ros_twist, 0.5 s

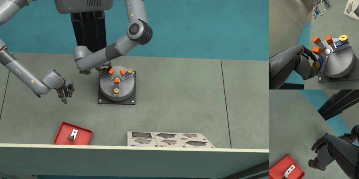R 508 -150 207, 52 8 -85, -83 27 -48, 33, tips 16 22 123, 26 72 125, 6 72 124, -13 41 66. L 337 59 147, 1 0 -100, 19 -98 0, 10, tips 15 -28 123, 25 -67 125, 6 -44 65, -14 -42 57. Camera 1108 42 1641, -38 10 -92, 15 99 5

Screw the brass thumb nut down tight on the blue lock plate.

right_twist: {linear: {x: 0.000, y: 0.000, z: 0.000}, angular: {x: 0.00, y: 0.00, z: 0.00}}
right_gripper: {position: 0.033}
right_thumb: {thumb_x: 0.000, thumb_y: 0.000, thumb_z: 0.000}
right_index: {index_x: 0.000, index_y: 0.000, index_z: 0.000}
right_middle: {middle_x: 0.000, middle_y: 0.000, middle_z: 0.000}
right_ring: {ring_x: 0.000, ring_y: 0.000, ring_z: 0.000}
left_twist: {linear: {x: 0.004, y: -0.005, z: 0.001}, angular: {x: 0.00, y: 0.00, z: 1.69}}
left_gripper: {position: 0.016}
left_thumb: {thumb_x: -0.002, thumb_y: 0.011, thumb_z: 0.001}
left_index: {index_x: 0.001, index_y: -0.012, index_z: 0.000}
left_middle: {middle_x: 0.000, middle_y: 0.000, middle_z: 0.000}
left_ring: {ring_x: 0.000, ring_y: 0.000, ring_z: 0.000}
